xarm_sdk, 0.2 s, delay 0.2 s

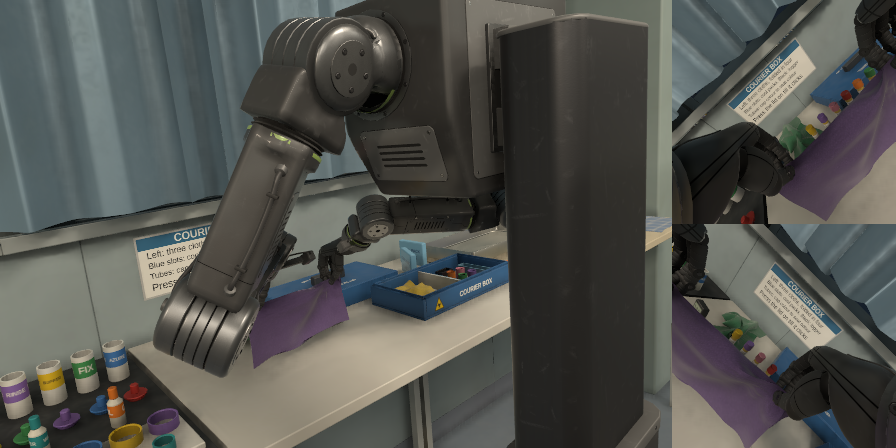R 478 -94 147, 23 2 -97, 97 7 23, 0, tips 14 37 102, 17 50 105, 4 49 105, -11 45 102, -23 47 92. L 480 97 147, 24 -4 -97, -96 12 -24, 0, tips 14 -38 101, 18 -50 105, 3 -48 104, -10 -44 102, -24 -46 92. Base. Camera -352 564 473, 76 -63 -19, -65 -75 -10
right.set_servo_cartesian([477.8, -94.4, 147.4, 166.6, 0.0, 94.0])
right.set_gripper_position(0)
right.move_thumb(14.0, 37.3, 102.0)
right.move_index(17.4, 50.2, 105.0)
right.move_middle(3.5, 48.8, 104.8)
right.move_ring(-10.9, 44.8, 102.4)
right.move_little(-22.7, 46.6, 92.1)
left.set_servo_cartesian([480.3, 96.8, 146.7, -166.2, -0.8, -97.5])
left.set_gripper_position(0)
left.move_thumb(14.5, -38.5, 101.4)
left.move_index(18.0, -49.8, 105.1)
left.move_middle(3.2, -47.8, 104.1)
left.move_ring(-10.3, -44.5, 102.0)
left.move_little(-23.6, -46.0, 92.1)
base.move(0.0, 0.0, 0.0)

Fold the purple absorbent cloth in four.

right.set_servo_cartesian([502.0, -140.6, 149.7, 166.5, 0.0, 93.9])
right.move_thumb(14.9, 50.4, 95.9)
right.move_index(16.9, 39.8, 100.9)
right.move_middle(3.1, 44.9, 103.2)
right.move_ring(-10.9, 45.5, 102.2)
right.move_little(-23.1, 47.0, 92.2)
left.set_servo_cartesian([503.9, 50.7, 149.0, -165.9, -0.9, -97.6])
left.move_thumb(15.2, -49.6, 96.3)
left.move_index(16.8, -39.6, 101.7)
left.move_middle(3.7, -44.6, 103.1)
left.move_ring(-10.3, -44.6, 102.0)
